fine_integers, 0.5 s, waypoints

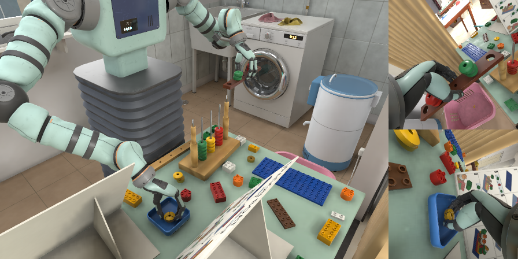R 472 -284 738, 28 -25 -93, 81 58 9, 24, tips 12 21 104, 20 57 105, 6 58 105. L 375 222 951, -2 -13 -99, -100 -2 3, 24, tips 12 -20 104, 20 -57 106, 5 -57 105. Base. Camera 832 -581 1320, -55 63 -55, 76 65 -3
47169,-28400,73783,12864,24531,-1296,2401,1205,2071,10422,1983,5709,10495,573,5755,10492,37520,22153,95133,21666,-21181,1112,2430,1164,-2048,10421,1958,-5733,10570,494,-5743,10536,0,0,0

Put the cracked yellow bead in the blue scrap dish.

47182,-28436,73699,12822,24618,-1194,2698,1203,1961,10423,2026,5920,10518,553,5956,10526,37591,22135,95088,21600,-21112,1257,939,1453,-4373,9639,1811,-4393,10173,436,-4589,10077,9,6,-1
